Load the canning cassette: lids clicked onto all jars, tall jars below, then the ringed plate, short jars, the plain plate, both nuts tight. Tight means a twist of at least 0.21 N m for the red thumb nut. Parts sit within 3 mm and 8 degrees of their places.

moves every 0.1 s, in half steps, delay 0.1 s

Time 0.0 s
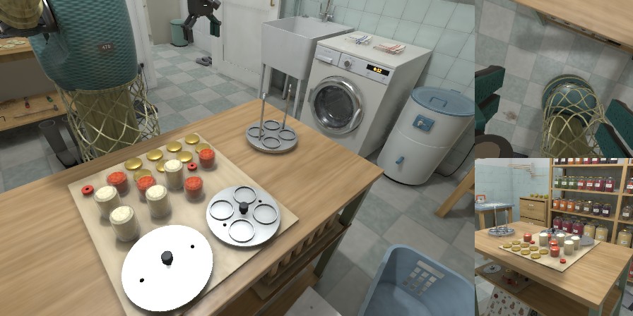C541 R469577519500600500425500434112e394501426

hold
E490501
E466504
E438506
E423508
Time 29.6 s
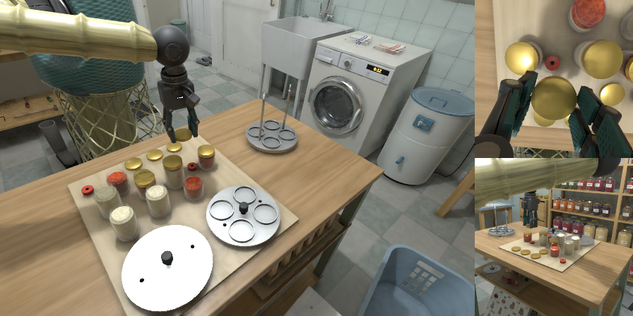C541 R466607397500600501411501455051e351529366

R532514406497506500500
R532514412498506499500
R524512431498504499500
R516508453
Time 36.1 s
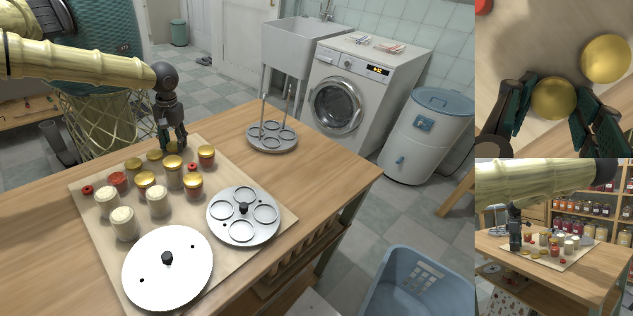C541 R450633424500600500404500528051e353533365

R501412467e463470500
R503418440e454480498
R504436420499500502500e457488498
R504458404
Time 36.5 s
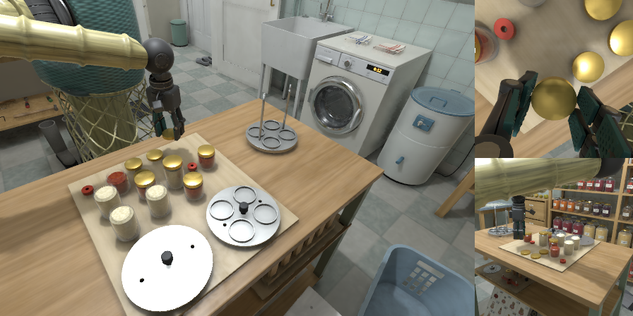C541 R451616414500600501404500528051e344528365

R505472397
R505480395
R505482395
R505482395
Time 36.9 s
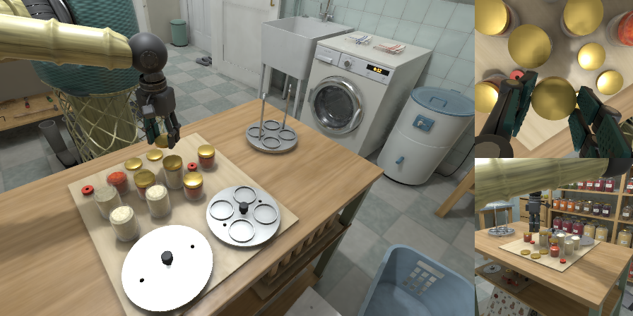C541 R452610392499600501404499528051e336529364

R506480393
R507480396
R505482400
R504486420e497510497
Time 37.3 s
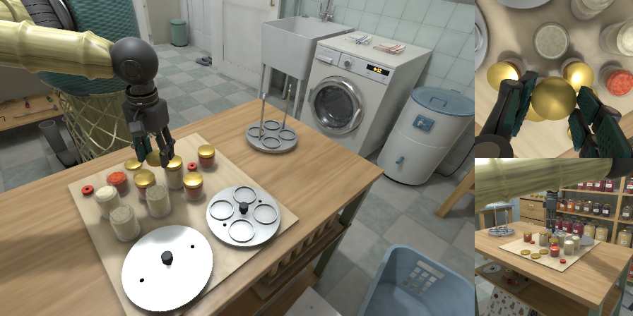C541 R453606369499600501404499528051e334529364

R504490446e498506499
R502496473e500502500
R502498494498500499500
R502498501
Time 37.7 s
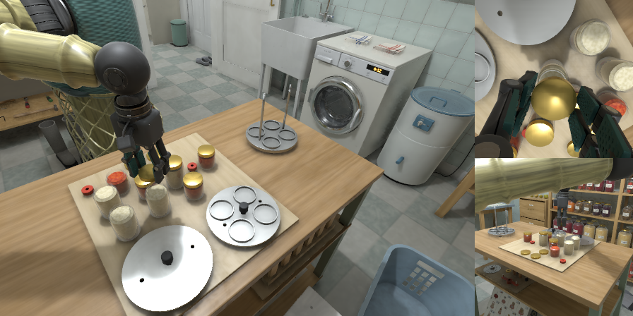C541 R453604358499600500404499528051e334531364

hold
R502502501
R502520501
R502540501
